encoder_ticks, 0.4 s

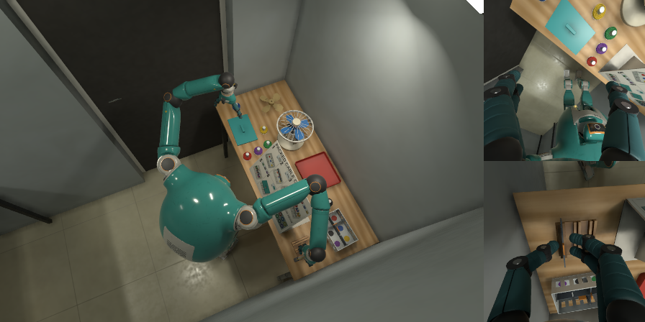R joints 132 56 107 128 75 65 -24, 103 -544 98, 6 6 -100, 57 81 8, 16, tips 0 -17 146, 12 16 146, -12 16 147. L joints 121 61 -60 88 -70 115 -29, 478 167 347, 0 0 -100, 0 -100 0, 126, tips 0 75 145, 12 -74 147, -12 -74 147. Torso joints 434. Base. Camera -226 -357 1681, 34 21 -92, 55 -84 1
3555,2686,3261,3501,2902,2791,1775,16,0,-17,146,12,16,146,-12,16,147,3428,2741,1369,3046,1255,3356,1720,126,0,75,145,12,-74,147,-12,-74,147,434,0,0,2048

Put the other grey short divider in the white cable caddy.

3533,2735,3358,3491,2962,2717,1740,16,0,-17,146,12,16,146,-12,16,147,3428,2741,1369,3046,1255,3357,1720,126,0,75,145,12,-74,147,-12,-74,147,434,0,0,2048
